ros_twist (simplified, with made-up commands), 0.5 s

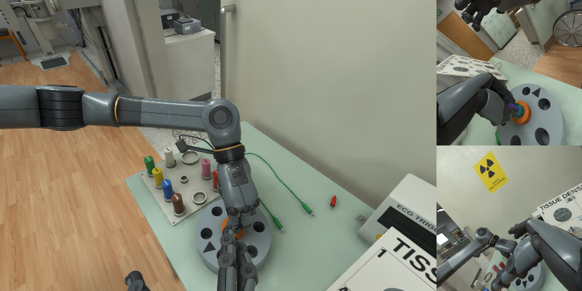R 491 -121 280, 11 95 -29, 99 -9 11, 96, tips 17 -13 122, 29 106 123, 6 107 125, -18 107 121. L 618 -8 108, 2 -3 -100, 9 100 -3, 6, tips 17 -34 123, 24 -58 125, 6 -55 125, -14 -43 56. Base. Camera 489 -230 554, 29 68 -67, 91 -41 -2

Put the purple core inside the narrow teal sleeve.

right_twist: {linear: {x: 0.000, y: 0.000, z: 0.000}, angular: {x: 0.00, y: 0.00, z: 0.00}}
right_gripper: {position: 0.096}
right_thumb: {thumb_x: 0.000, thumb_y: 0.000, thumb_z: 0.000}
right_index: {index_x: 0.000, index_y: 0.000, index_z: 0.000}
right_middle: {middle_x: 0.000, middle_y: 0.000, middle_z: 0.000}
right_ring: {ring_x: 0.000, ring_y: 0.000, ring_z: 0.000}
left_twist: {linear: {x: 0.000, y: 0.000, z: -0.020}, angular: {x: 0.00, y: 0.00, z: 0.00}}
left_gripper: {position: 0.000}
left_thumb: {thumb_x: 0.000, thumb_y: 0.000, thumb_z: 0.000}
left_index: {index_x: 0.000, index_y: 0.000, index_z: 0.000}
left_middle: {middle_x: 0.000, middle_y: 0.000, middle_z: 0.000}
left_ring: {ring_x: 0.000, ring_y: 0.000, ring_z: 0.000}
cmd_vel: {linear: {x: 0.000, y: 0.000}, angular: {z: 0.000}}
